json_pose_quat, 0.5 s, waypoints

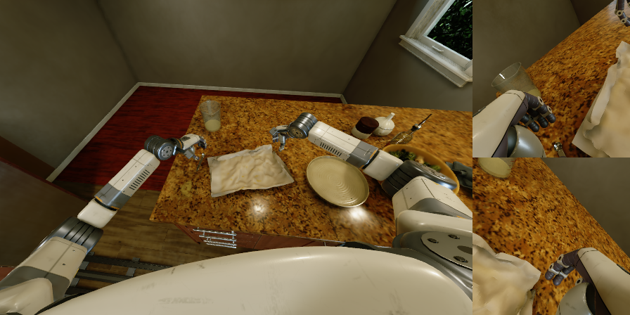R 599 -295 1019, -5 1 -100, 100 3 -5, 49, tips 15 15 125, 24 78 126, 6 78 125, -10 40 66, -21 39 60. L 608 80 1024, 10 -23 -97, -83 52 -21, 49, tips 15 -15 124, 21 -79 125, 4 -80 125, -13 -80 121, -28 -82 110. Base. Head -9 53. Camera 123 -12 1598, 59 -9 -80, -16 -99 0
{"right": {"position": [0.599, -0.295, 1.019], "rotation": [0.020, -0.697, -0.717, 0.016], "gripper": 0.049, "thumb": [0.015, 0.015, 0.125], "index": [0.024, 0.078, 0.126], "middle": [0.006, 0.078, 0.125], "ring": [-0.010, 0.040, 0.066], "little": [-0.021, 0.039, 0.060]}, "left": {"position": [0.608, 0.080, 1.024], "rotation": [0.010, 0.474, -0.872, 0.127], "gripper": 0.049, "thumb": [0.015, -0.015, 0.124], "index": [0.021, -0.079, 0.125], "middle": [0.004, -0.080, 0.125], "ring": [-0.013, -0.080, 0.121], "little": [-0.028, -0.082, 0.110]}, "base": [0.000, 0.000, 0.000], "head": [-0.159, 0.926]}

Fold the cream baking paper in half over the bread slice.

{"right": {"position": [0.630, -0.276, 1.004], "rotation": [-0.021, -0.683, -0.730, -0.026], "gripper": 0.046, "thumb": [0.015, 0.016, 0.125], "index": [0.024, 0.077, 0.126], "middle": [0.006, 0.077, 0.125], "ring": [-0.011, 0.040, 0.067], "little": [-0.021, 0.039, 0.059]}, "left": {"position": [0.608, 0.080, 1.025], "gripper": 0.050, "index": [0.021, -0.078, 0.125], "middle": [0.004, -0.079, 0.125], "little": [-0.028, -0.083, 0.109]}, "head": [-0.161, 0.926]}
